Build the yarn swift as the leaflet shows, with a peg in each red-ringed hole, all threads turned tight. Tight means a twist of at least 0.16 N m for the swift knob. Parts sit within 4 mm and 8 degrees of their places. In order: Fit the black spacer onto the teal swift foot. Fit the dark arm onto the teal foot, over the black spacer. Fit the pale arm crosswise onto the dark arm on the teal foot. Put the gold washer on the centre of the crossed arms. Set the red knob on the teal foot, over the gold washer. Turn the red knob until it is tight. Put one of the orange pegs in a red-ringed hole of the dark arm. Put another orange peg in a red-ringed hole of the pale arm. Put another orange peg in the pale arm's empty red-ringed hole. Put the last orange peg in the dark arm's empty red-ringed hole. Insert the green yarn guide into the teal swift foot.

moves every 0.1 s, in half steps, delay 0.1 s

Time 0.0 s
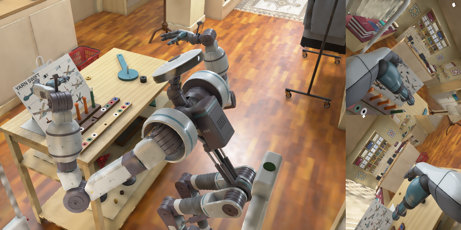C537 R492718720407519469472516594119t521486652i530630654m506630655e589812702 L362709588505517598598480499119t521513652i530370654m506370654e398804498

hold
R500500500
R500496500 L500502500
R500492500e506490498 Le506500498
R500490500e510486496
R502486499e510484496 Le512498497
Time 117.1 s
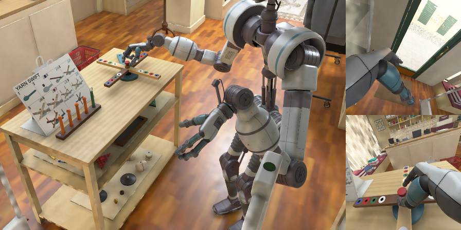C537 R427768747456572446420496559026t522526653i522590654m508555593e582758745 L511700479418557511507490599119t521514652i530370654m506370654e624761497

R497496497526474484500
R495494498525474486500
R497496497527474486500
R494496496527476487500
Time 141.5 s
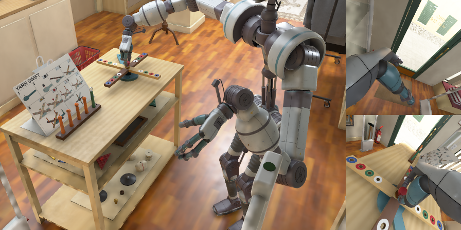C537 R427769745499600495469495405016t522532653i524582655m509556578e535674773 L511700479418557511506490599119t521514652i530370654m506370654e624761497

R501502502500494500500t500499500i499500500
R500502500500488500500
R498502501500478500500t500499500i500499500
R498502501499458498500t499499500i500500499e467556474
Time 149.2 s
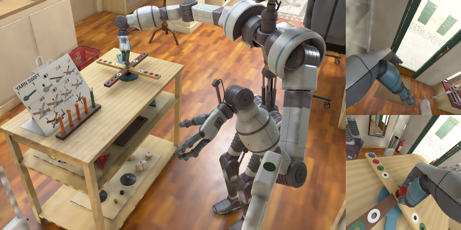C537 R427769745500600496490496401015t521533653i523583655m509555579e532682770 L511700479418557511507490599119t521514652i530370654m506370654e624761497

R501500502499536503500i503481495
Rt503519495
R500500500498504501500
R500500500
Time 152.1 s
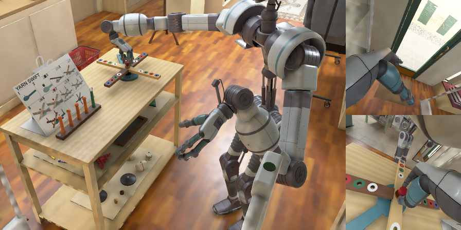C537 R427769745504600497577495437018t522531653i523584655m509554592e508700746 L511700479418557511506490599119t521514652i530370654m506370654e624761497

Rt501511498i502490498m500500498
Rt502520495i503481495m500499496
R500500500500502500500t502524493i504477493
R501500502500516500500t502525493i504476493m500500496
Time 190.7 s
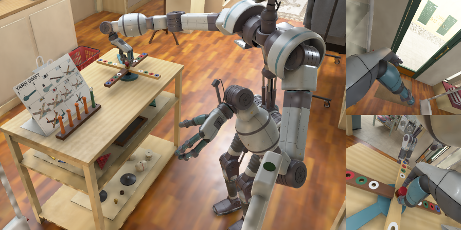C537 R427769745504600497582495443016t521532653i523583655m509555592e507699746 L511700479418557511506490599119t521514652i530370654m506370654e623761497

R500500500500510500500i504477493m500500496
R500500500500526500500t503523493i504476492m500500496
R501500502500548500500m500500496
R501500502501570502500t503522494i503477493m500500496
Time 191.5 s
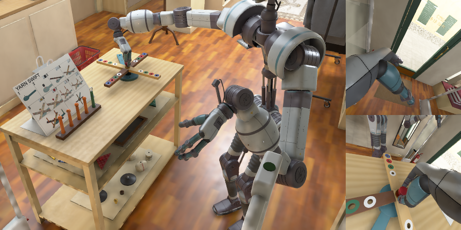C537 R427770745502600497527497404015t521533653i523582655m509554582e523692762 L511700479418557511507490599119t521514652i530370654m506370654e624761497

R501500502497580503500
R501500502499564503500t503520495i503479494m500501498
R503500501499542503500
hold
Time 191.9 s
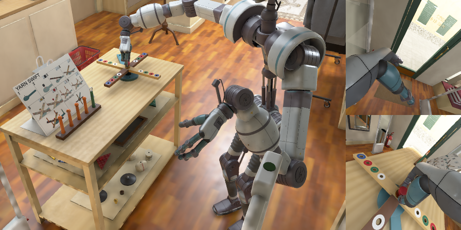C537 R427770745500600496480496402016t521533653i524582655m509555579e532680771 L511700479418557511507489599119t521514652i530370654m506370654e624761497

R500500500498506501500
hold
Rt503519495i503480494
hold
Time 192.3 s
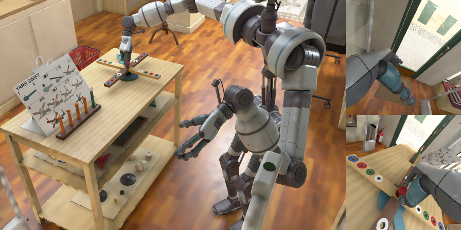C537 R427770745499600495471495404016t521532653i523582655m509555578e534676772 L511700479418557511507490599119t521514652i530370654m506370654e623761497

R501500502501498502500t501510498i501490498
R501500502500496500500t501500500i501500500
R500500500500492500500t500499500i500501500
R500500500500486500500
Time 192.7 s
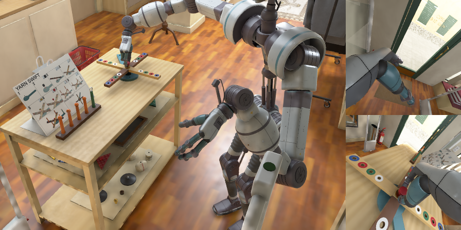C537 R427770745499600495474495404018t521531653i523585655m509555578e534677772 L511700479418557511506490599119t521514652i530370654m506370654e624761497

R500500500500472500500t500499500
R500502500500452500500t500499500i500500499e463564469
R497502499499434498500t500495500i500504500m500500501
R497500499501422497500t500496500i499505500m500499507
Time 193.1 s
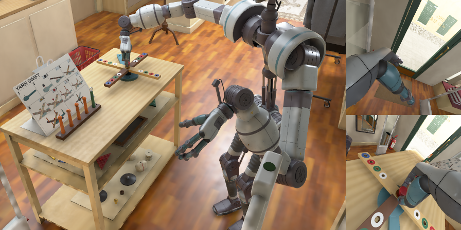C537 R427769745499600495498495400020t521530653i523586655m509555578e531684769 L511700479418557511506490599119t521514652i530370654m506370654e624761497

R499504498503416497500m500498509
R499502496504408499500i500501500m500498509
R498498494504406499500m499500507
R499496496503422497500m499501505
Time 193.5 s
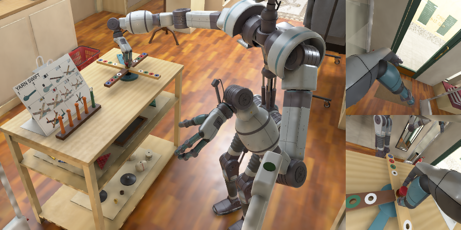C537 R427770746501600495555495417024t521527653i522590655m509553588e516697755 L510700479419557511506490599119t521514652i530370654m506370654e624761497

R499498498503446497500
R500500500503472497500
R500500500502490499500m500500501
hold
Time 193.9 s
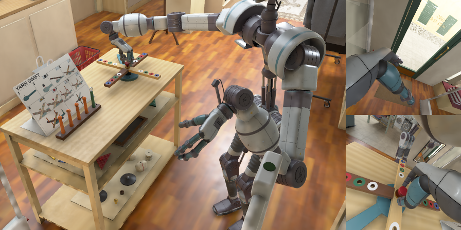C537 R427769745504600496579495439025t521527653i522590655m508554592e507699746 L511700479418557511506490599119t521514652i530370654m506370654e624761497

hold
Rt500502500i500497500
Rt500505500i500494500
Rt500508500i501491500
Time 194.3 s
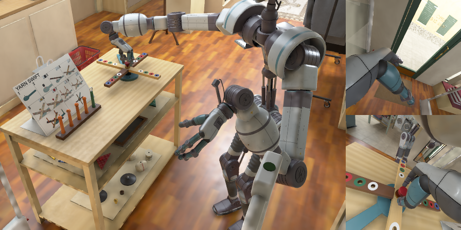C537 R427769745503600497579495439023t521528653i523588655m508554592e508699746 L511700479418557511506490599119t521514652i530370654m506370654e624761497

Rt500510500
Rt500499500i500498500
Rt501508498i501489497m500500498
Rt502518495i503480494m500500496
Rt503525493i504474492
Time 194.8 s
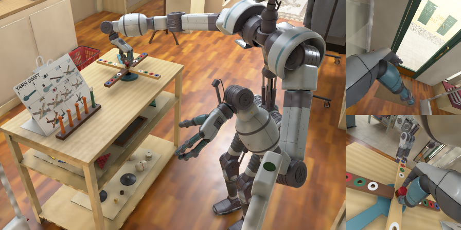C537 R427769745504600497579495439016t521532653i523583655m508554591e508699746 L511700479418557511506490599119t521514652i530370654m506370654e624761497

R501500502500504500500i504476492m500500496
R501500502500518500500t502525493i504474492m500500496
R501500502500536500500m500500496
R501500502500550500500t503525493m500500496
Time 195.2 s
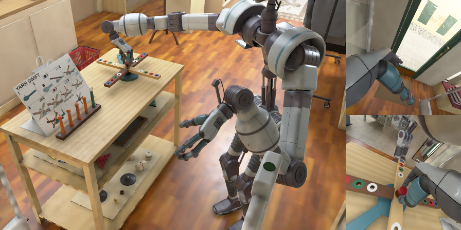C537 R427769745503600497574495433015t520533653i523582655m508554586e508699747 L511700479418557511507489599119t521514652i530370654m506370654e624761497

R501502502500556500500
R501502502499558503500t505526493m500500496e548484552
R501500502499558503500
R501500502498554501500m500501497
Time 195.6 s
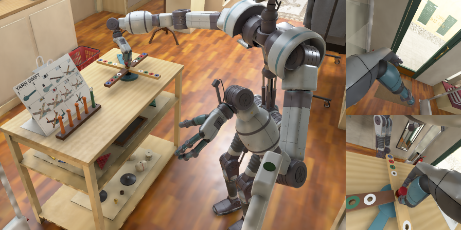C537 R427769745502600497544496410015t519533653i523582655m508554581e516698754 L511700479418557511507489599119t521514652i530370654m506370654e624761497

R499500503498546501500
R499500503498528501500
hold
Rt506525492m500501499
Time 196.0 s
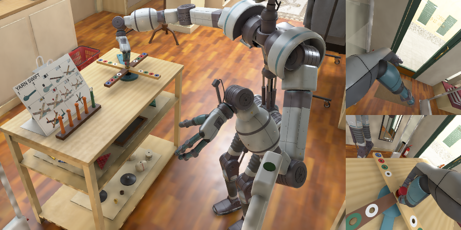C537 R427769745501600496519495402015t519533653i523582655m508555579e524694762 L511700479418557511507489599119t521514652i530370654m506370654e624761497

hold
R500500500
Re504508500
Re506520498
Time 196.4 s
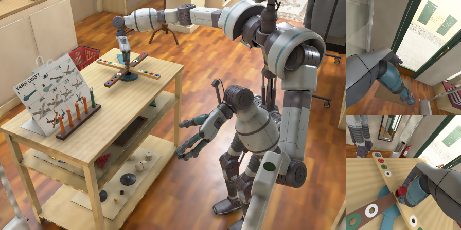C537 R427769745501600495519495402016t520533653i523582655m508556579e524694762 L511700479418557511507490599119t521514652i530370654m506370654e623761497

Re507528495
Re506532493
R500502500e507532491
Re504538488
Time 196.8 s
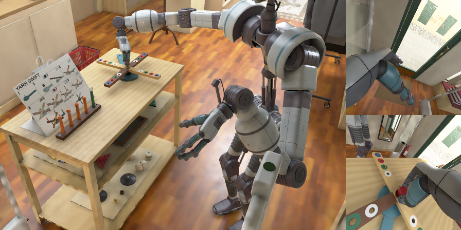C537 R427769745501600495519495402016t520533653i523582655m508556579e525699762 L511700479418557511507489599119t521514652i530370654m506370654e623761497

Re503538486
Re503542484
R502502499e503542484
Re502542482
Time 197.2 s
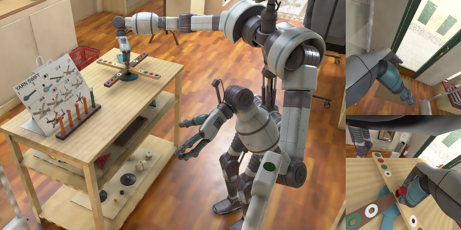C537 R427769745501600495519495402016t521533653i523582655m508556579e525707759 L511700479418557511507490599119t521514652i530370654m506370654e623761497

hold
hold
R501502502500502500500t506526493i504475492
R501502502500518500500e519508510
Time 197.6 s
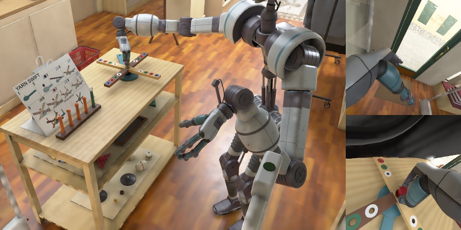C537 R427769745501600495519495402016t520533653i523582655m508556579e525712757 L511700479418557511506490599119t521514652i530370654m506370654e623761497

R501502502500534500500
R503502501500550500500e558530523
R503504501500558500500e567556513
R503504501500562500500e570580497
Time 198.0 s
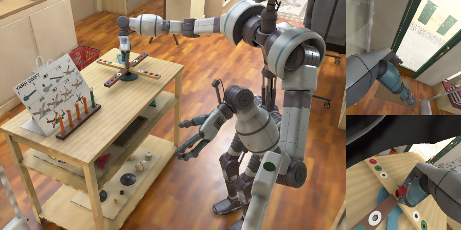C537 R427769745500600495488495401016t521533653i523582655m508556579e535718760 L511700479418557511507490599119t521514652i530370654m506370654e624761497

R503504501500572500500e576586491
R503504501501586502500
R504504500501598502500
R504504500501600502500e593562497
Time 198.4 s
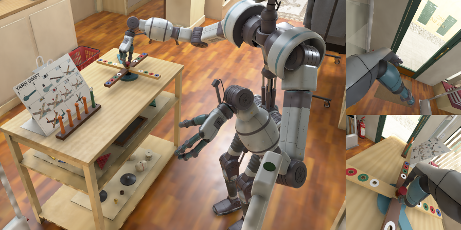C537 R427769745498600497436496424015t522534653i523583655m508556579e552732760 L511700479418557511507489599119t521514652i530370654m506370654e624761497

R504504499501598502500
R503504497501596502500
R503504497501594502500e544552470
R501504497501596502500
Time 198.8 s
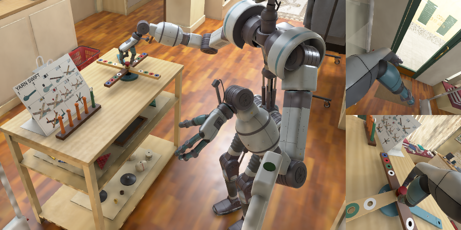C537 R427769745496600499402496481015t522534653i523584655m508556579e564743756 L511700479418557511507489599119t521514652i530370654m506370654e624761497

R501504497500600500500
R501504497502606499500
R499504498502610499500
R500504496503606501500t509523493i504473491
